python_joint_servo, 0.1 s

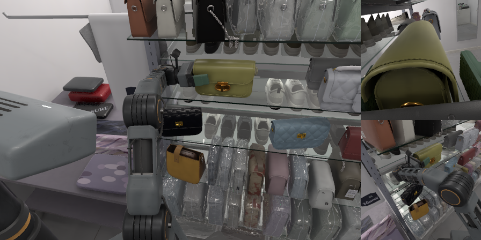R joints 34 32 78 -96 103 -71, 367 -425 320, -69 -70 17, -71 70 -1, 94. Torso joints 595. Camera -305 42 781, 69 -34 -64, -51 -86 -9
arm.servo_j([0.590, 0.565, 1.364, -1.671, 1.804, -1.234])
arm.gripper.move(0.094)
torso.move(0.595)

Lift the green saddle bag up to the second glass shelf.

arm.servo_j([0.582, 0.564, 1.366, -1.671, 1.804, -1.234])
